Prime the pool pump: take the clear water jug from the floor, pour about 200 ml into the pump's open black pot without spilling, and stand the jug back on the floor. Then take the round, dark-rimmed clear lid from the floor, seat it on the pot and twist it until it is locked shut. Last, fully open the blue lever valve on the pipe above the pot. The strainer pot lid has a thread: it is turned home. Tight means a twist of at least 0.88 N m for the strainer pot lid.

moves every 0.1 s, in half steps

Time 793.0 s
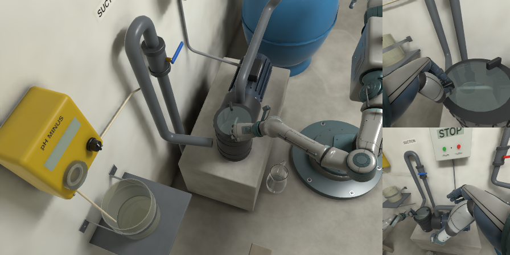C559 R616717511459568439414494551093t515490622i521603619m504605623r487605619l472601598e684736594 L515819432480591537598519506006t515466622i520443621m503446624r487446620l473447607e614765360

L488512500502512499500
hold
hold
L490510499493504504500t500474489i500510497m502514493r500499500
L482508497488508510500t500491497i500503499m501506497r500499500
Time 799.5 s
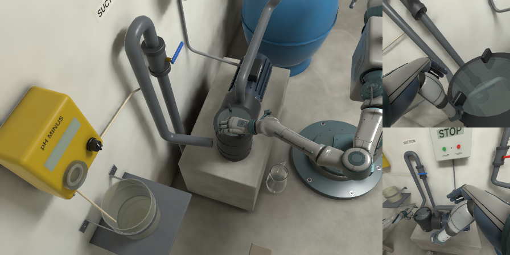C559 R616717511459568439414494551093t515490622i521603619m504605623r487605619l472601598e684736594 L508816433462591515586541470086t519512618i521410622m504410623r488409620l472409604e611766362

Lt481492499
Lt481492499
Lt480491499
hold
Lt479491499
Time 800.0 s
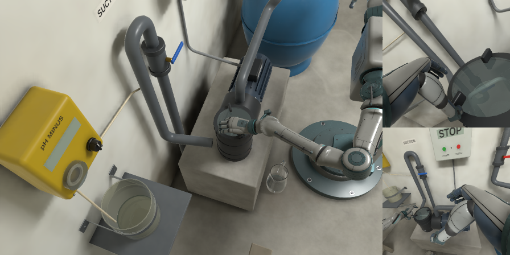C559 R616717511459568439414494551093t515490622i521603619m504605623r487605619l472601598e684736594 L508816434462591515586541470086t518511618i521410622m504410623r488409620l472409604e611766362

hold
Lt479491498
Lt479491498
Lt478491498
hold
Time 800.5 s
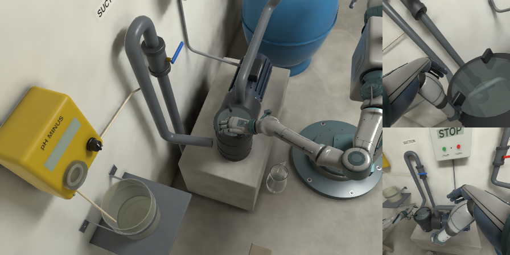C559 R616717511459568439414494551093t515490622i521603619m504605623r487605619l472601598e684736594 L508816434462591515586541470085t516510619i521410622m504410623r488409620l472409604e611766362

Lt478491498
hold
Lt478491497
Lt477491497
hold
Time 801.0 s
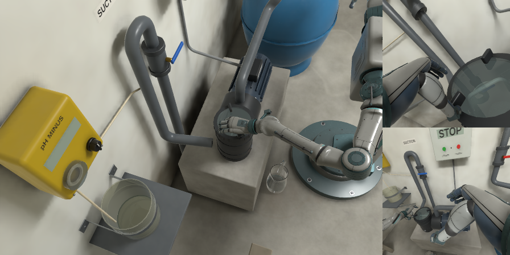C559 R616717511459568439414494551093t515490622i521603619m504605623r487605619l472601598e684736594 L508816434462591515586541470085t515510619i521410622m504410623r488409620l472409604e611766362

Lt477491497
hold
Lt477491497
hold
hold
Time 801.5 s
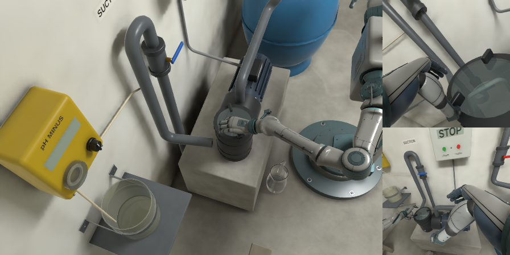C559 R616717511459568439414494551093t515490622i521603619m504605623r487605619l472601598e684736594 L508816434462591515586541470085t514510619i521410622m504410623r488409620l472409604e611766362

hold
hold
hold
Lt477490497
hold
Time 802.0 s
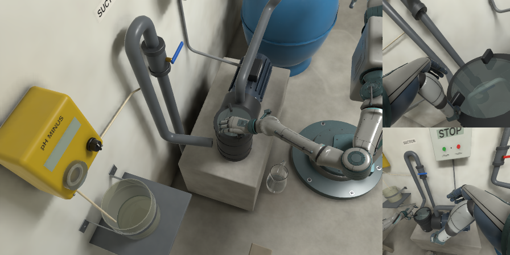C559 R616717511459568439414494551093t515490622i521603619m504605623r487605619l472601598e684736594 L508816434462591515586541471085t514510619i521410622m504410623r488409620l472409604e611766362

hold
hold
hold
hold
hold
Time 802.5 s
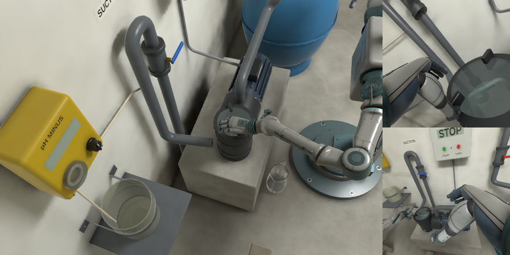C559 R616717511459568439414494551093t515490622i521603619m504605623r487605619l472601598e684736594 L508816434462591515586541471084t513509619i521410622m504410623r488409620l472409604e611766362

hold
hold
hold
hold
hold
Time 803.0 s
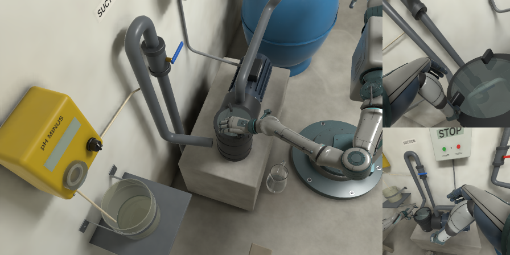C559 R616717511459568439414494551093t515490622i521603619m504605623r487605619l472601598e684736594 L508816434462591515586541471084t513509619i521410622m504410623r488409620l472409604e611766362

hold
hold
hold
hold
hold
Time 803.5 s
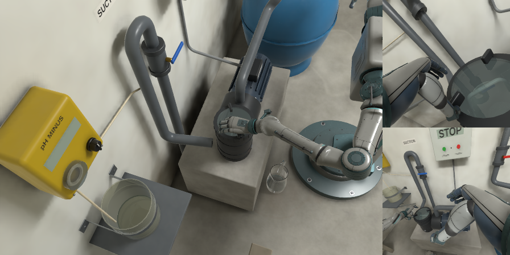C559 R616717511459568439414494551093t515490622i521603619m504605623r487605619l472601598e684736594 L508816434462591515586541471084t513509619i521410622m504410623r488409620l472409604e611766362

hold
hold
L495500492t476502496i500486497m500485500r500489500l500492496
L503494493r500488501
L511478495497504507500t479502496l500492496
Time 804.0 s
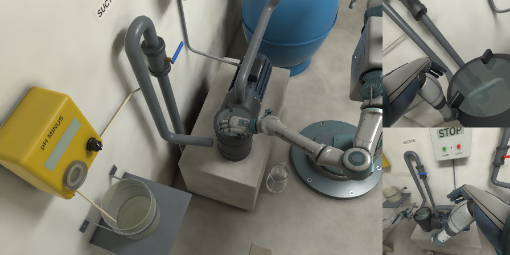C559 R616718511459568439414494551093t515490622i521603619m504605623r487605619l472601598e684736594 L509815434462591515586541470093t503513618i521400620m504399623r488401620l472403601e612765361

L519458500500502507500t486498497r500496500l499495497
L519438507502502511500t511499505r500497499
L509424511504500514500t522499507r500497499
L496418524506498517500t520498506l500501501
L483422541507498522500t514498502
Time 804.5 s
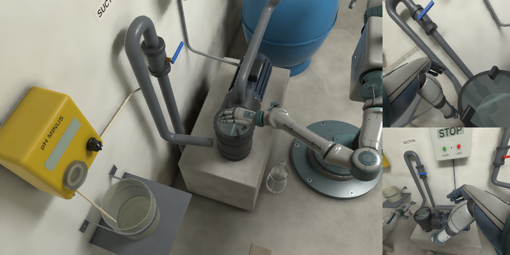C559 R616717511459568439414494551093t515490622i521603619m504605623r487605619l472601598e684736594 L512798436451586517581552472093t509511622i521397619m504395623r488395619l471399598e616760359

L471430559507498526500e463530521
L464436570509496530500l500499499e448546530
L460442575510494531500e438548541
L459438578510496534500e437542546
L460438579509496532500l500501500
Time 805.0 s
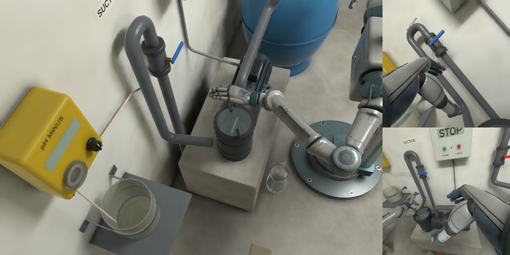C559 R616718511459568439414494551093t515490622i521603619m504605623r487605619l472601598e684736594 L501779454429567521564574480093t515510622i521397619m504395623r488394619l472399598e602770368

L460440579509496532500l500502501
L461442577509496532500
L461444574510496531500
L467452563510496527500e457536571
L474460552507498522500e468528562
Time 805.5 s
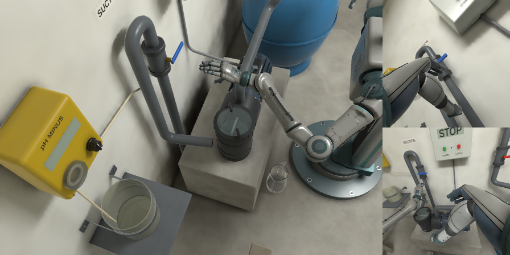C559 R616717511459568439414494551093t515490622i521603619m504605623r487605619l472601598e683736594 L490762475413543523542590489093t515510622i521397619m504395623r488394619l472400599e587781387

L482474535502498515500
L488484522502498511500
L494494509
hold
hold
